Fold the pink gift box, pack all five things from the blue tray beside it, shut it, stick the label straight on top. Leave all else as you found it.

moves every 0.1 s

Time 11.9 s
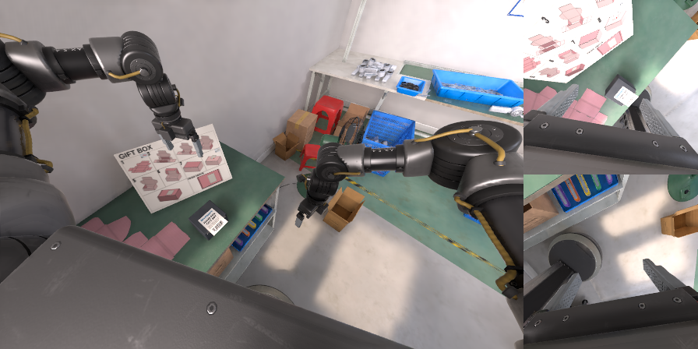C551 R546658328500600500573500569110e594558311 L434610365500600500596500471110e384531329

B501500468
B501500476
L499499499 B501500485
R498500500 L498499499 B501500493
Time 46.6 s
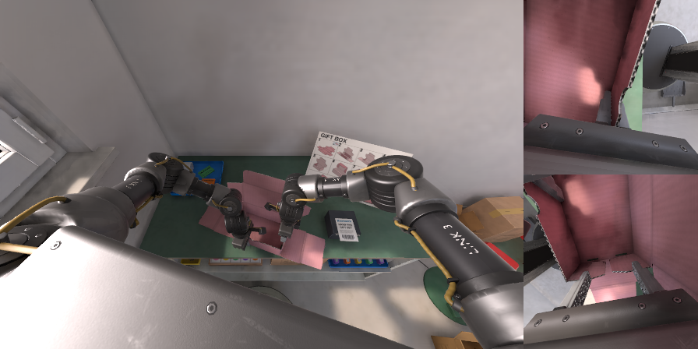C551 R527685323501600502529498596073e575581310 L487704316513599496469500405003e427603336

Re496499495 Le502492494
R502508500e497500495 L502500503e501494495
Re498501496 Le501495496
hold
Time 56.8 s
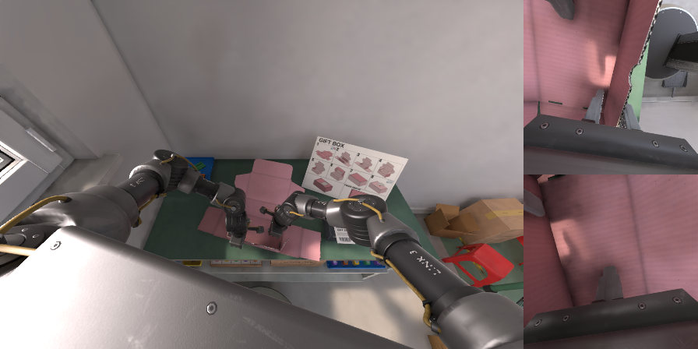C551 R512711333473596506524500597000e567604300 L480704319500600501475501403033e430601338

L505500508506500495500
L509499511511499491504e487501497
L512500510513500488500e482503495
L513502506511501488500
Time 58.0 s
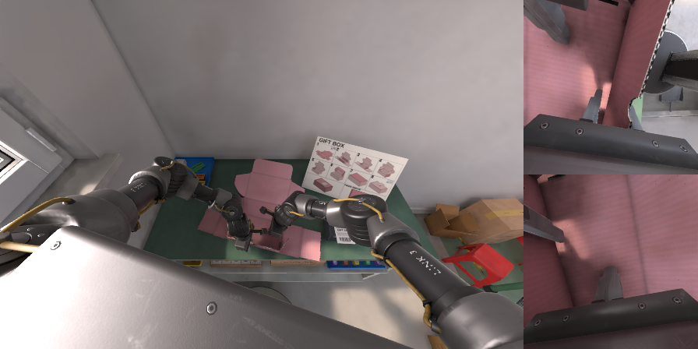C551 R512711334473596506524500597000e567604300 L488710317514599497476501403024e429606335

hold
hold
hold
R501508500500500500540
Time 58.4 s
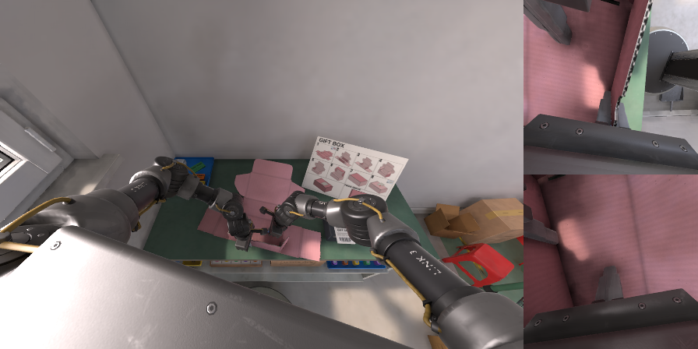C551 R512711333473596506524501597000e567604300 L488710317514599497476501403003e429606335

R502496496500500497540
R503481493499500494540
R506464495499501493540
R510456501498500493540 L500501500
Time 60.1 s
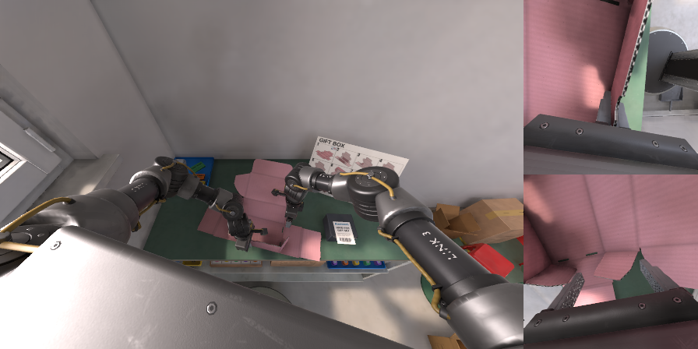C551 R535693344500600500524500597100e567587308 L488710316514599497476500403003e429606334

R496506493 L500508500
R496507491 L500512500
R498506492500500500492 L500515500
R498502490
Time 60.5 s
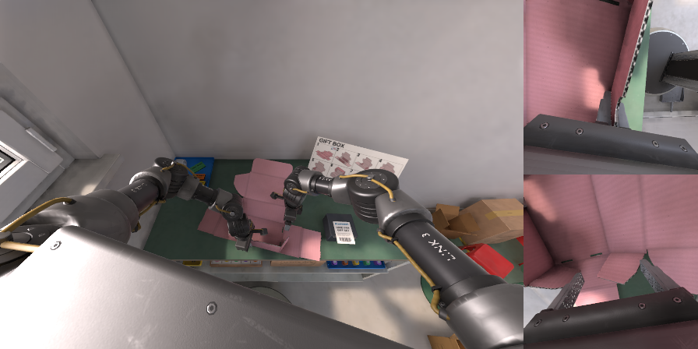C551 R534695342501600501524499597101e568589308 L489711317514599497476501403003e429606335

R497498487499500501481
R496497483
R496500479497500501489
R496502478
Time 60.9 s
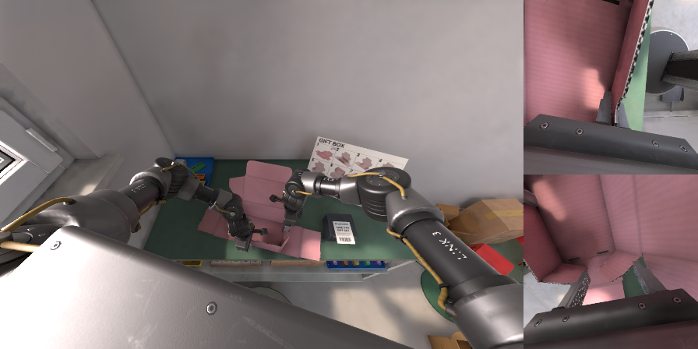C551 R532692337500600503524497597075e574587308 L488711317514599497476501403003e429606335

R496505477
R497507477 L500512500
R497507479e502504498 L500511500
R498507482 L500507500
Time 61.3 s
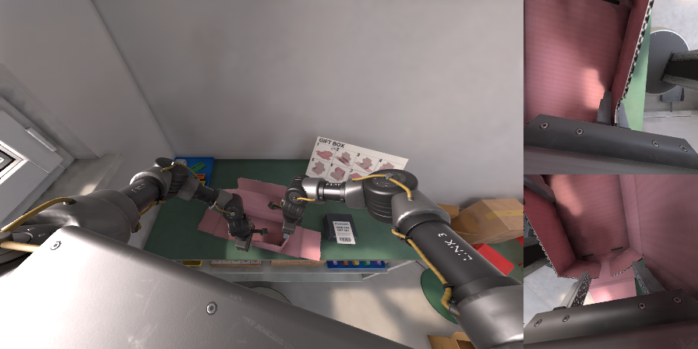C551 R530692329500600503524497597074e577588308 L489711317514599498476501403003e429606335

R499506485 L500502500
R498506488 L500501501
hold
R497506494
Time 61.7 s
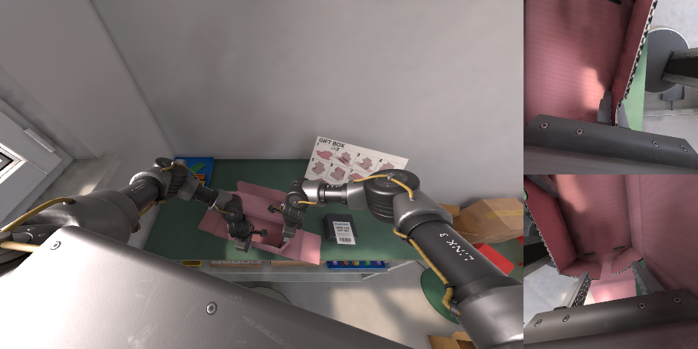C551 R530692325500600503524497597073e577588307 L488711316514599497474501403003e429606334

hold
hold
R497504496493502502500
R497503498489503503515
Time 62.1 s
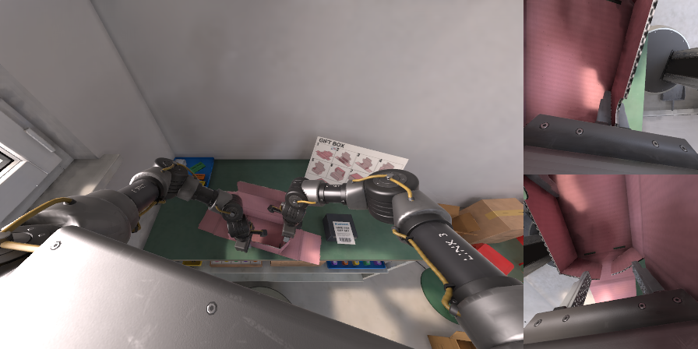C551 R530692325500600500525500597074e577588307 L488711316514599498474501403003e429606334

R496503496490503503500
R497504494493501502500
R498506495
R499506497 L500501502
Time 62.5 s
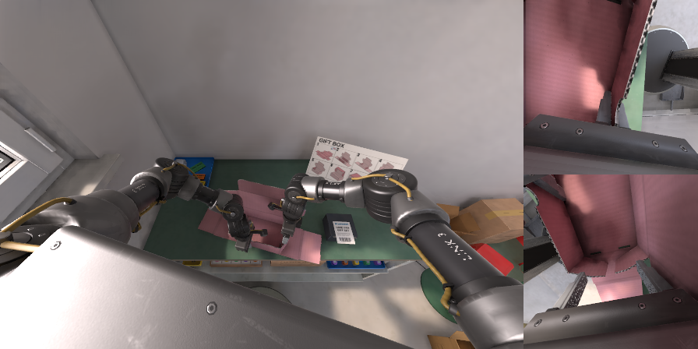C551 R529691324498600493528507596088e576588307 L488711316513599497474500403003e429606334

R499508498500500500500
R499509498503500499500
R500510498504499499500
R500509499502499500500
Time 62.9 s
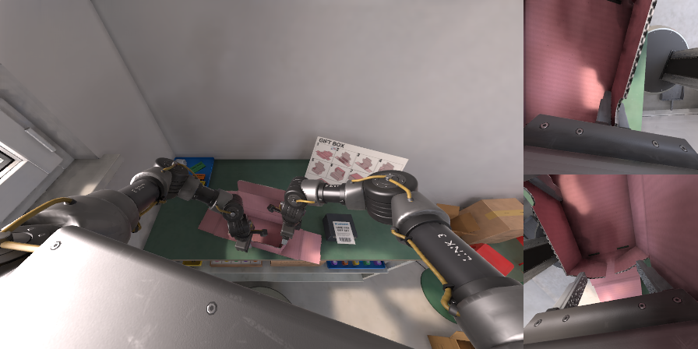C551 R529692324500600499528501596088e577589307 L488711316513599497474500403003e429606334

R500508499
hold
hold
L501501503500498500531
hold
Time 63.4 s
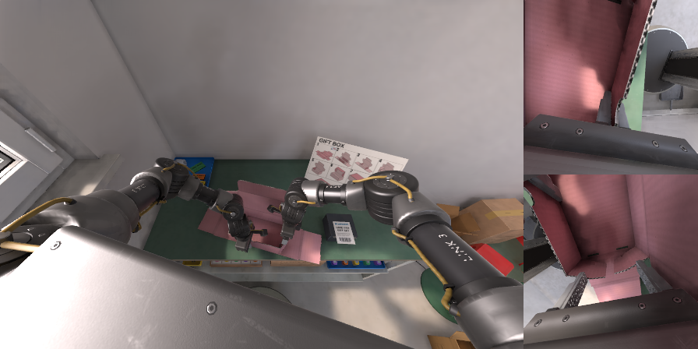C551 R529692324500600501528500596088e577589307 L488711316513599496474500403003e430606334

hold
R500508498499500500500
hold
hold
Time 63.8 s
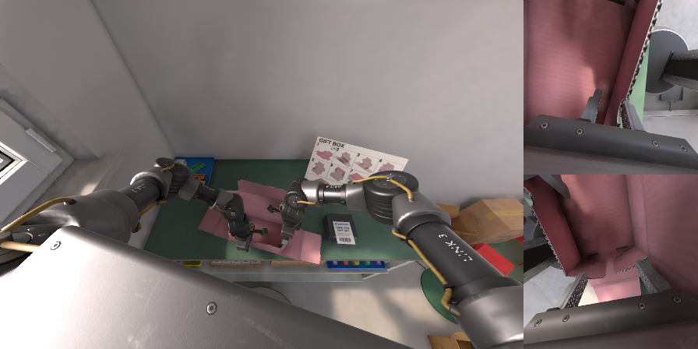C551 R529692324500600501528499596088e577589307 L488711317513599497476500403034e429606334

L500499499
L499494497
L499492496
hold
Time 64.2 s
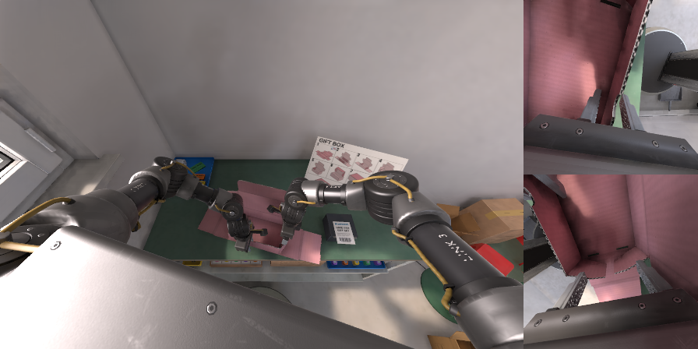C551 R529692324500600501528500596088e577589307 L488709315513599497476500403034e429606334

L500499500
hold
L500500501
L500498501
L499485501e498489507
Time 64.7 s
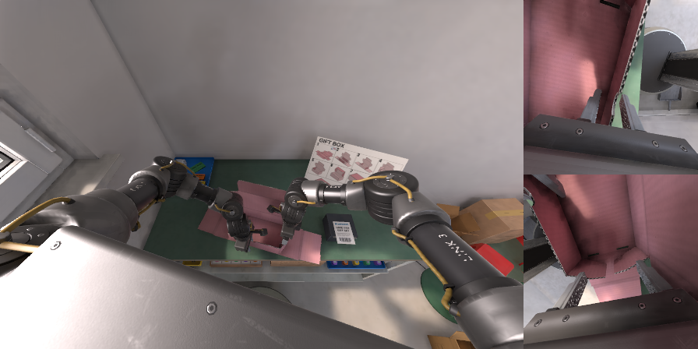C551 R529692324500600500528500596088e577589307 L488708315513599497476500403034e428605335

L499470501e495481512
L498457502e493474515
R500508499 L495453504500500500466e491471515
L485460514e481470512
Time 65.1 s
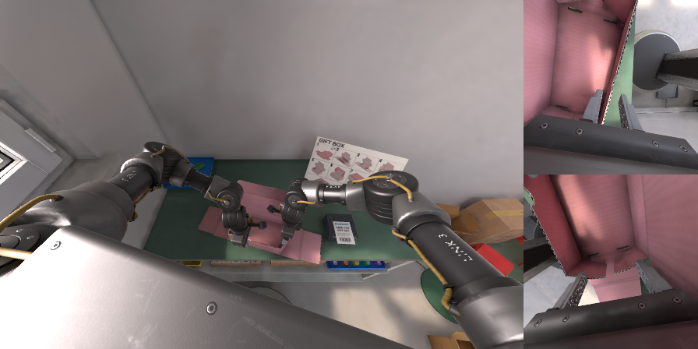C551 R529692324500600500528500596088e577589307 L486690316514599498476501403023e426596340

L474473524499498500500e470472507
L465487532498488501500
L461496536498477502500
L461500538498471503500
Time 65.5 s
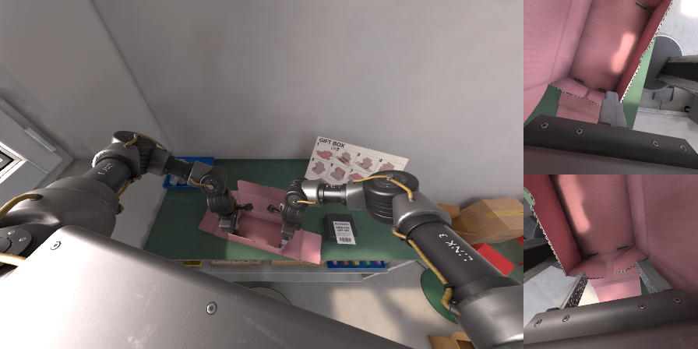C551 R529692324500600500528500596088e577588307 L472685329513599498497499400000e412586340

L461501538498469503500
L460503536498469503500
L458507533498469503500
L456515526499469503500e477499488
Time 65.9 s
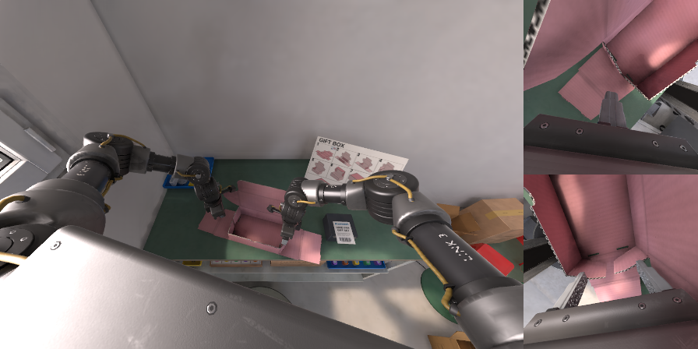C551 R529692324500600500528500596088e577588307 L455687343509600500541497409000e399584336

L456521520499470503500e479502487
L455525515498470503500e482507486
L455526514499469502500e484509486
L456527513499469502500
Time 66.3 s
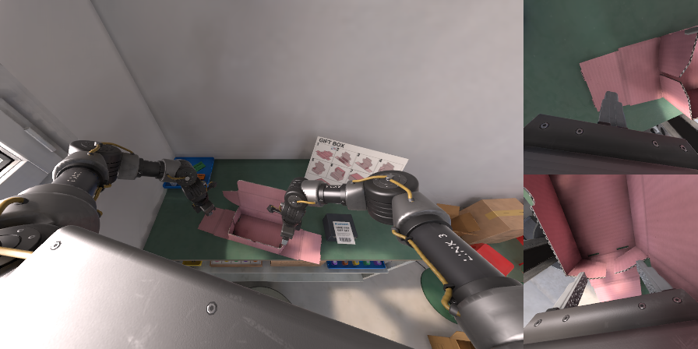C551 R529692324500600500528500596088e577589307 L437697349505600501576497435000e392586331

L458525512499470503500
L465521511498470503500
L474516509498472503500
L486509505499482502500
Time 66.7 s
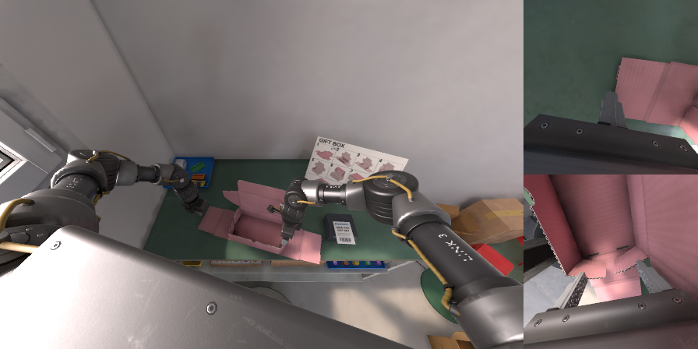C551 R529692324500600500528500596088e577589307 L424705352501600499595499470000e390590327

L495503502
hold
L500500501500500500500
L501501501
Le502496504
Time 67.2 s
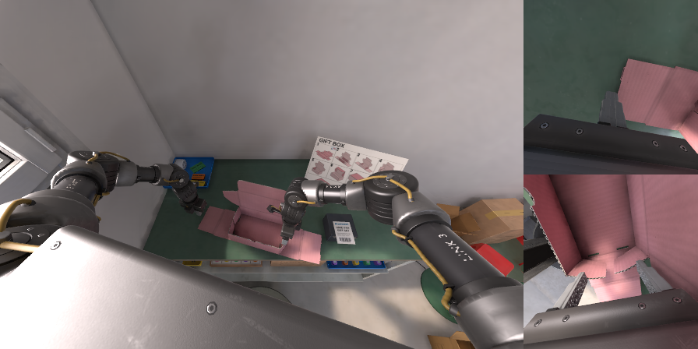C551 R529692324500600500528500596088e577589307 L423705353500600500596500473000e389591327

Le505491508
Le507488511
Le509487512
Le510487513
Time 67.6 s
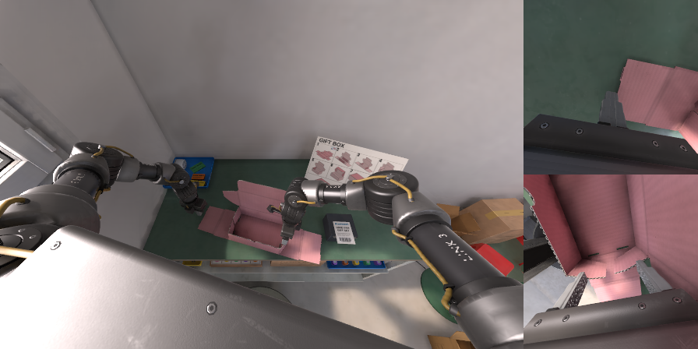C551 R529692324500600500528500596088e577589307 L423705353500600500596500473000e392587331

Le511487513
Le511486512
Le513488512
hold
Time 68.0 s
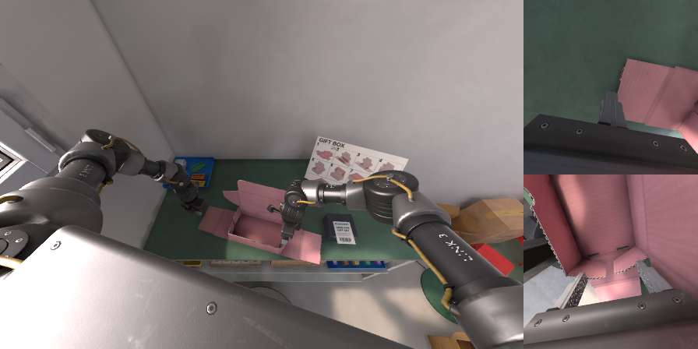C551 R529692324500600500528500596088e577588307 L423705353500600500596500473000e397581336

hold
hold
R501509499 L499512501
R501510499 L498523502
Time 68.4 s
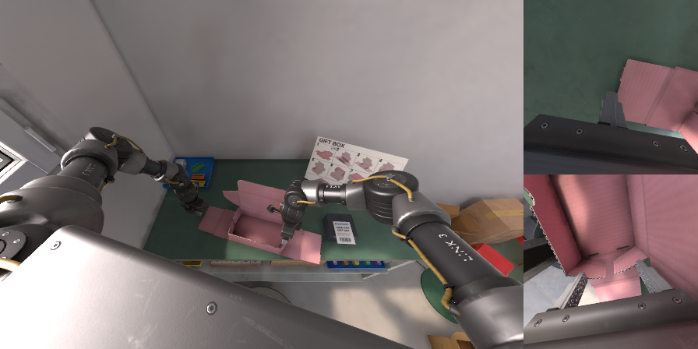C551 R529692324500600500528500596088e577589307 L423706353500600500596500473000e398582336

L499522501e505521494
L502513501501500500500e500514494
L504505499e499509496
L508502499e499505497
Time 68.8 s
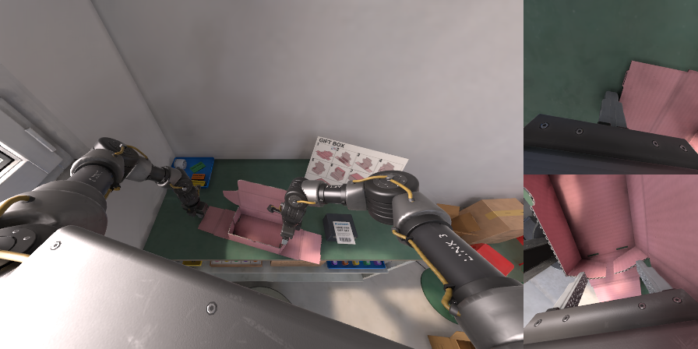C551 R529692324500600501528499596088e577589307 L423712353500600500596500473000e399588334

R502510498 L508503499e500506497
R503510498 L508502499e500505498
R503510498 L506499499e497502498
L506494499e495499498
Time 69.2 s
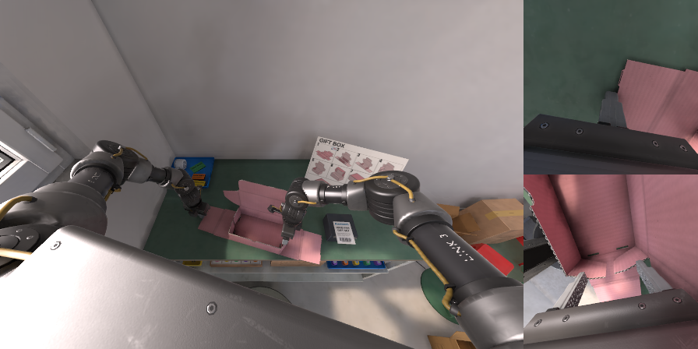C551 R530692324500600501528499596088e578589307 L425712352499600501596501473000e399589333

L507487499
L508481499499500499514
L510477499498500495510
L511476499497500492522
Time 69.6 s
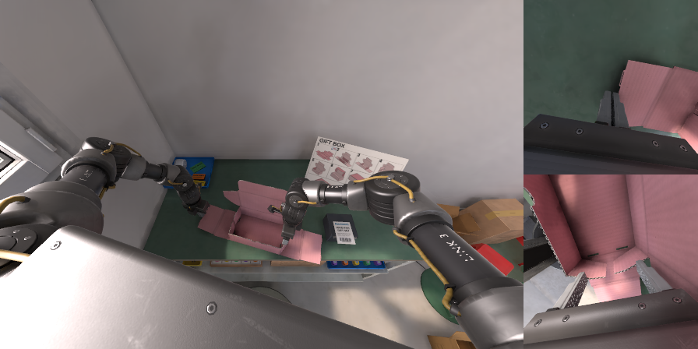C551 R530692324500600501528499596088e578589307 L426707352499600501596501473002e395585333

L516477497497500489500
L517479497497500490526
L521482496498500493500
L527488494499500496520
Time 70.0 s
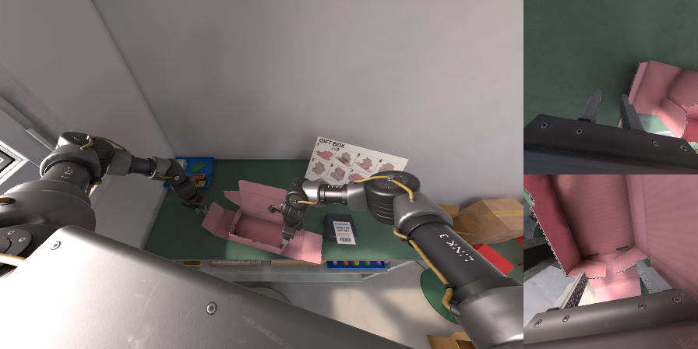C551 R531692324500600501528499596088e579589307 L431696351512599497596487473033e390580331

L529495494
L530501493499500499511e515503509
L531509492
L531515492500500500506
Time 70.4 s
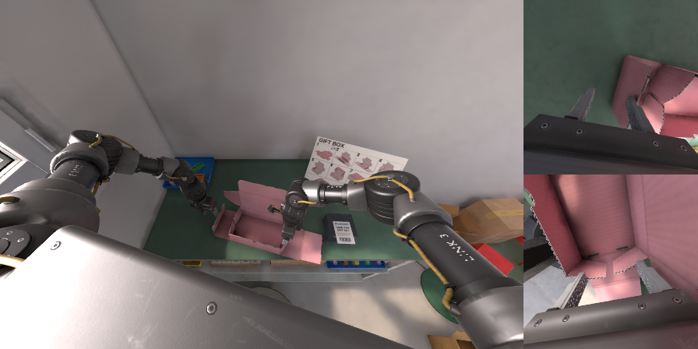C551 R530692324500600501528499596088e578589307 L441695348514599496595486474056e394582334

L529523493
L524528494
L515529496500500501500
L509525498500500502500
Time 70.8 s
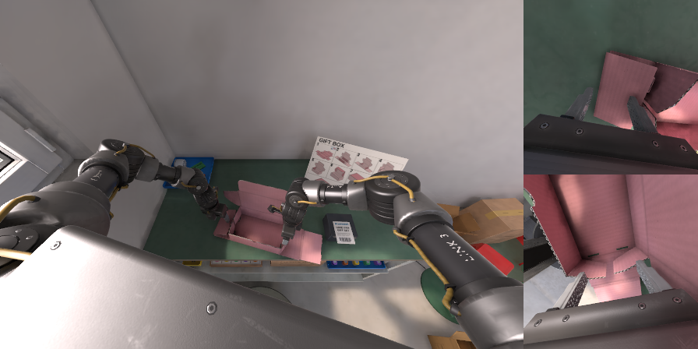C551 R530692324500600501528499596088e578589307 L452706344513599497596486474062e403591335

L505519500500500503500
L504513500501501503500
L504507500
L505503500
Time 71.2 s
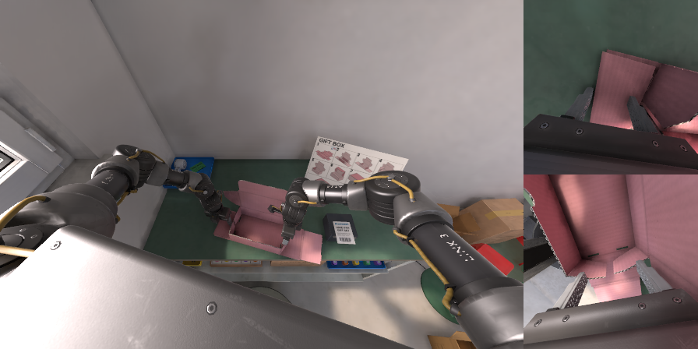C551 R530692324500600501528499596088e578589307 L454711344510599498596490473062e408595336

R502510498 L507503500
R503510498 L508502499499500498500
R504510498 L507499499498500493500e494497499
R505510498 L506495499496500488503
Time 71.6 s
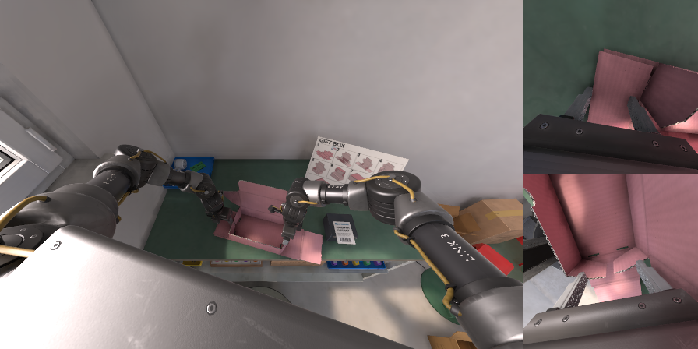C551 R530692324499600501528500596088e579589307 L455711344512599497596488473063e409594336

R506510498 L506490499495500483496
L506485500494500481500
R505510498 L506482500494500480500
L508480500494500480500
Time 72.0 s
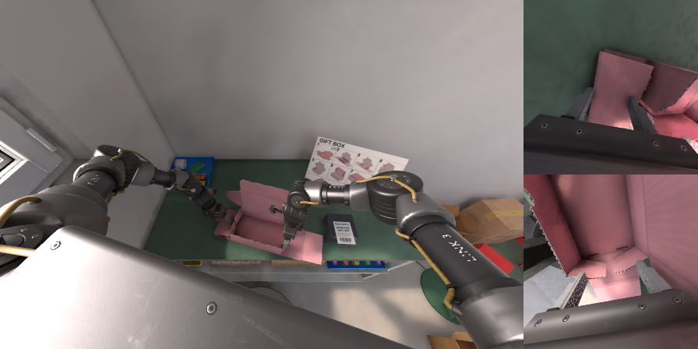C551 R531692324500600501528499596088e580589306 L456706343535593490590464475061e399592332

L509479499495500479500
L511478499495500480493
L515477497
L522477496499501497500
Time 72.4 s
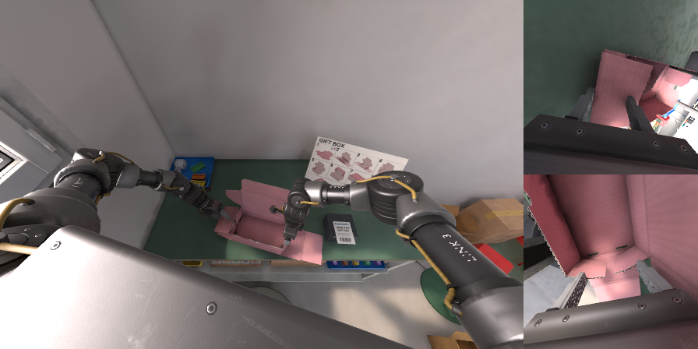C551 R532692324500600501528499596088e580589307 L459697343555582485579443478055e391590328

L525482494503502506500e508488512
L527487493505503512500
R498510499499499501500 L533491491506505515500
L533496491507505517500
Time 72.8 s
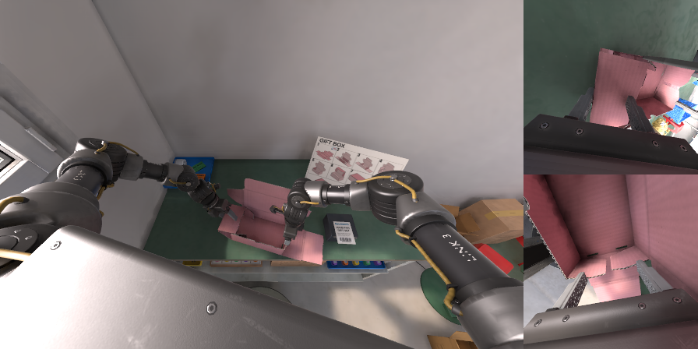C551 R532692324501600501528499596089e580588307 L466692340544589488585454474056e397586334

R501510498 L528500493507505518500
L524504494506505517500
L518510496504504514500
L513515499504503510500
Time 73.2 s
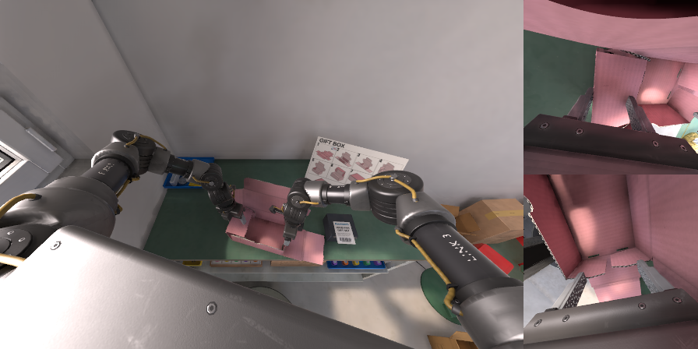C551 R532691324500600501528499596091e580588307 L475692338520598495591479465057e414587341

L506520503508501504500
R503512498500500500507 L501522507513500498483e498515493
R503512498 L496527511516498497500
L494528513515495499470
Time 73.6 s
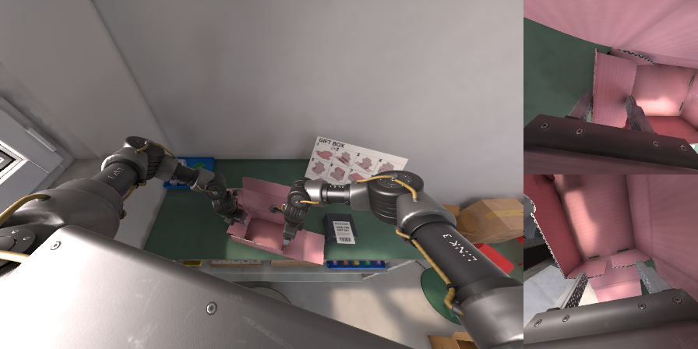C551 R531691324499600500528500596087e580588307 L476699339517598507592487463055e415592340

L494522512512493503500
L494517509509492507476
R502512498 L497514506506493507500
L498514503503495505496
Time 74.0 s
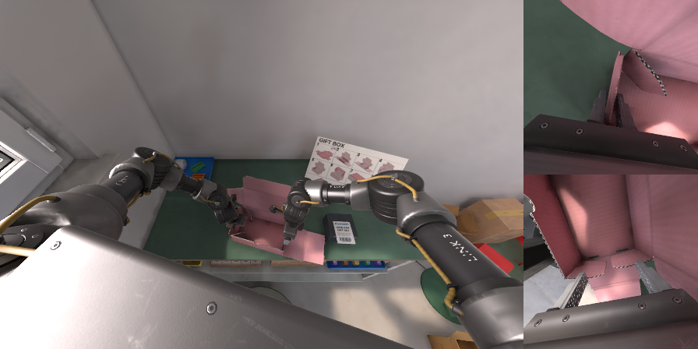C551 R531691324499600501528499596087e580588307 L473707342510597524596497471017e419599337

L500512502
L499514501
hold
L500512502
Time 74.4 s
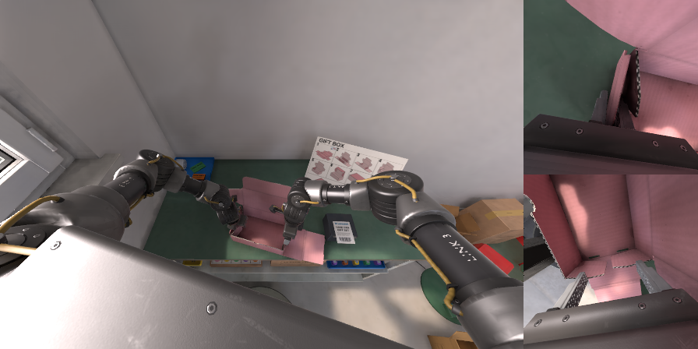C551 R531691324499600501528500596087e579588307 L473709343507597524596500473013e420600337

L501512502
hold
hold
L500506503e501501500
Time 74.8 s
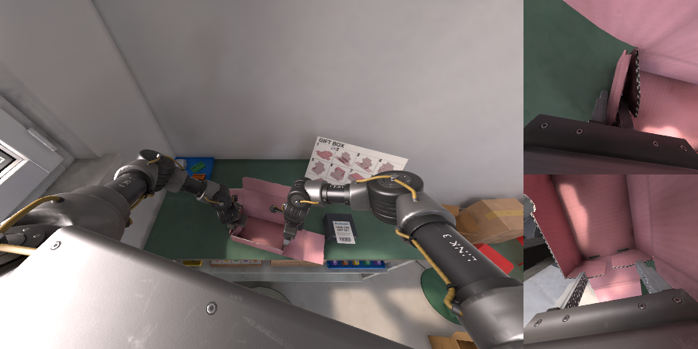C551 R531691324499600500528500596087e579588308 L473709343506597524596500473013e420600337

L500501503502500499529
L500500503
hold
hold
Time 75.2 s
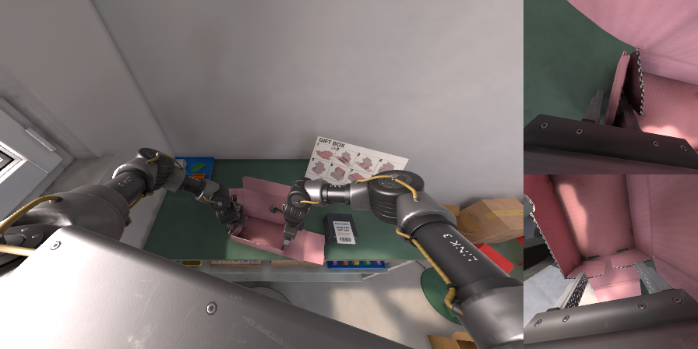C551 R531691324500600501528499596087e580588307 L473708343507597524596500473033e420599337

hold
hold
L500500501
L499490501
L498476502
